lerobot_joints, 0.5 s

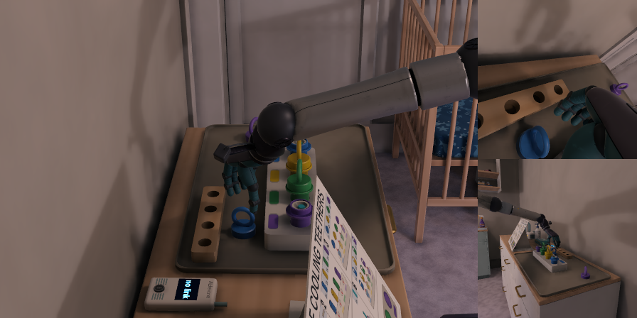R joints -51 99 -77 51 52 59 74, 685 174 88, 0 -1 -100, 51 -86 0, 65, tips 15 6 124, 21 87 126, 4 86 126, -12 87 122, -28 89 109. Torso joints 892. Base. Camera 665 1368 839, 2 -87 -48, -100 0 -4
{"j1.pos": -51.2, "j2.pos": 99.4, "j3.pos": -77.4, "j4.pos": 51.3, "j5.pos": 52.4, "j6.pos": 58.9, "j7.pos": 73.9, "grip.pos": 68, "thumb_x.pos": 14.6, "thumb_y.pos": 6.4, "thumb_z.pos": 124.1, "index_x.pos": 20.8, "index_y.pos": 86.6, "index_z.pos": 125.6, "middle_x.pos": 4.2, "middle_y.pos": 86.5, "middle_z.pos": 125.6, "ring_x.pos": -12.4, "ring_y.pos": 87.4, "ring_z.pos": 121.9, "little_x.pos": -27.6, "little_y.pos": 88.9, "little_z.pos": 109.3, "t1.pos": 892.4, "forward.pos": 0.0, "left.pos": 0.0, "turn_left.pos": 0.0}

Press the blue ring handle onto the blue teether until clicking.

{"j1.pos": -50.3, "j2.pos": 100.6, "j3.pos": -77.2, "j4.pos": 49.5, "j5.pos": 52.8, "j6.pos": 58.6, "j7.pos": 75.5, "grip.pos": 68, "thumb_x.pos": 15.0, "thumb_y.pos": 5.6, "thumb_z.pos": 124.1, "index_x.pos": 20.8, "index_y.pos": 86.5, "index_z.pos": 125.6, "middle_x.pos": 4.2, "middle_y.pos": 86.3, "middle_z.pos": 125.6, "ring_x.pos": -12.4, "ring_y.pos": 87.5, "ring_z.pos": 121.9, "little_x.pos": -27.6, "little_y.pos": 89.0, "little_z.pos": 109.5, "t1.pos": 892.4, "forward.pos": -0.1, "left.pos": 0.1, "turn_left.pos": 0.0}
